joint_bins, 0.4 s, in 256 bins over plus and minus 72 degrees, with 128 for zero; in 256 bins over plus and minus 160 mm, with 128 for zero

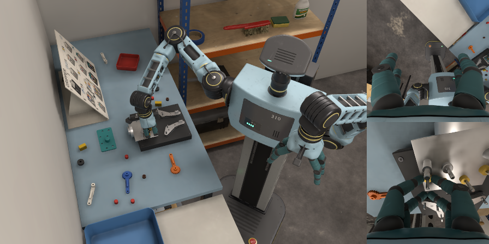R joints 68 123 -93 128 -85 72 -38, 208 -457 54, -11 13 -99, -77 -64 0, 11, tips 18 -14 131, 19 13 131, -19 7 129, -19 -9 129. L joints 162 15 -136 59 -26 115 -60, 412 167 532, 0 0 -100, 0 -100 0, 112, tips 19 66 131, 19 -66 131, -19 -66 131, -19 66 131. Torso joints 714. Base. Camera 1068 175 1375, -57 -31 -76, -50 86 2

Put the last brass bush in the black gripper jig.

128 128 128 128 128 128 128 47 128 122 129 128 138 130 128 133 129 128 123 129 128 128 128 128 128 128 128 255 128 128 128 128 128 128 128 128 128 128 128 128 128 128 128 128
